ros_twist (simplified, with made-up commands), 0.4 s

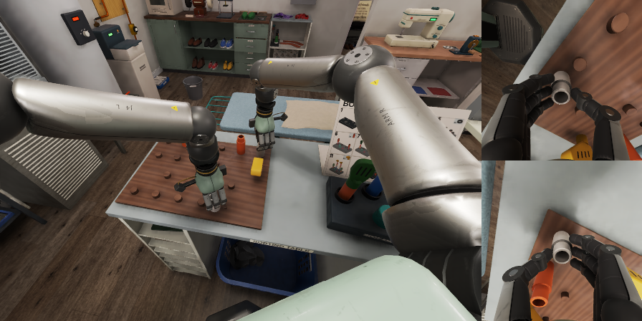R 671 -309 938, -1 -1 -100, -100 0 1, 27, tips 0 -23 145, 23 21 146, 0 22 147, -23 20 146. L 482 -53 937, 0 0 -100, 100 10 0, 28, tips 0 23 145, 23 -20 146, 0 -23 147, -23 -19 146. Base. Camera 132 -28 1477, 64 -23 -73, -33 -94 0

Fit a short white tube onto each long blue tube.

right_twist: {linear: {x: 0.003, y: 0.001, z: 0.000}, angular: {x: 0.00, y: 0.00, z: 0.00}}
right_gripper: {position: 0.010}
right_thumb: {thumb_x: 0.000, thumb_y: 0.014, thumb_z: -0.005}
right_index: {index_x: 0.000, index_y: -0.012, index_z: -0.002}
right_middle: {middle_x: 0.000, middle_y: -0.015, middle_z: -0.005}
right_ring: {ring_x: 0.000, ring_y: -0.010, ring_z: -0.002}
left_twist: {linear: {x: 0.000, y: 0.000, z: 0.000}, angular: {x: 0.00, y: 0.00, z: 0.00}}
left_gripper: {position: 0.009}
left_thumb: {thumb_x: 0.000, thumb_y: -0.028, thumb_z: -0.009}
left_index: {index_x: 0.000, index_y: 0.019, index_z: -0.003}
left_middle: {middle_x: 0.000, middle_y: 0.019, middle_z: -0.005}
left_ring: {ring_x: 0.000, ring_y: 0.018, ring_z: -0.002}
cmd_vel: {linear: {x: 0.000, y: 0.000}, angular: {z: 0.000}}
